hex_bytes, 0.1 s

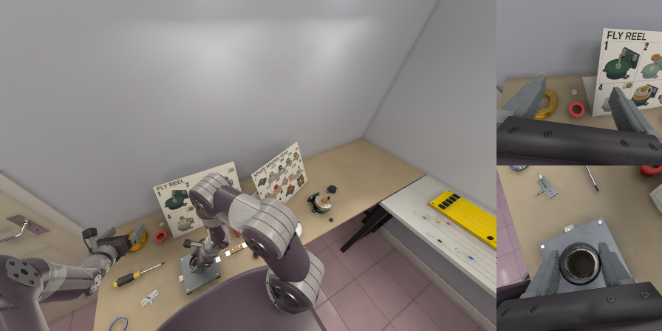R -229 793 230, -57 81 -12, -22 0 98, 57. L -466 618 294, -16 47 87, 98 1 18, 94. Base. Camera 889, 0 69 73, 100 0 0

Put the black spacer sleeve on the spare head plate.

7ED80081B80080080080F800800800800800800000800800800
